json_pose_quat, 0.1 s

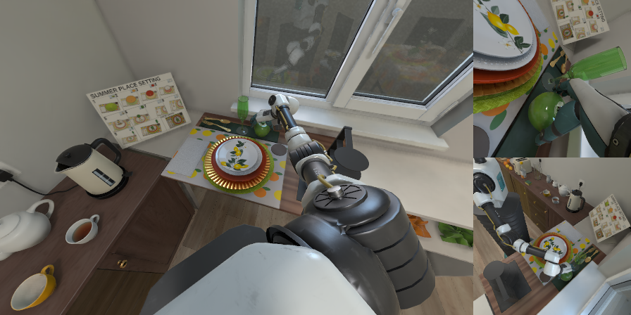R 552 -539 73, 19 -23 -95, 77 64 0, 96, tips 15 -12 123, 21 105 124, 4 106 125, -13 107 122, -28 103 103. Base. Camera 55 -47 681, 51 -33 -79, -54 -84 0
{"arm": {"position": [0.552, -0.539, 0.073], "rotation": [0.138, 0.419, 0.895, -0.065], "gripper": 0.096, "thumb": [0.015, -0.012, 0.123], "index": [0.021, 0.105, 0.124], "middle": [0.004, 0.106, 0.125], "ring": [-0.013, 0.107, 0.122], "little": [-0.028, 0.103, 0.103]}, "base": [0.000, 0.000, 0.000]}

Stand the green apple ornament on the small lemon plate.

{"arm": {"position": [0.553, -0.541, 0.064], "rotation": [0.139, 0.419, 0.895, -0.067], "gripper": 0.089, "thumb": [0.015, -0.002, 0.124], "index": [0.021, 0.100, 0.125], "middle": [0.004, 0.101, 0.125], "ring": [-0.013, 0.102, 0.122], "little": [-0.028, 0.099, 0.105]}}
